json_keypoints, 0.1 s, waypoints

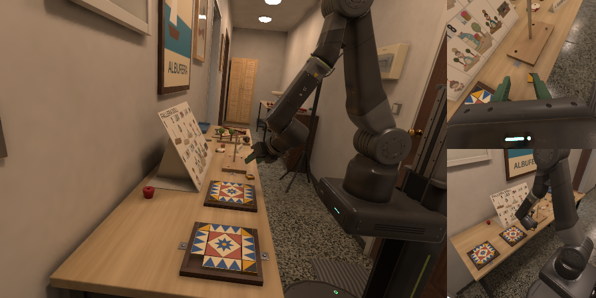R 440 -116 97, 40 -62 -67, -87 -49 -7, 45. Camera 560 724 389, 0 -96 -29, -100 -3 9
{"arm": {"points": [391.6, -41.6, 178.0, 468.2, -100.0, 99.5, 412.1, -131.9, 95.2]}}

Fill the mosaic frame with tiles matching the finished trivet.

{"arm": {"points": [399.5, -81.5, 138.7, 466.2, -149.0, 58.5, 406.5, -173.6, 55.6]}}
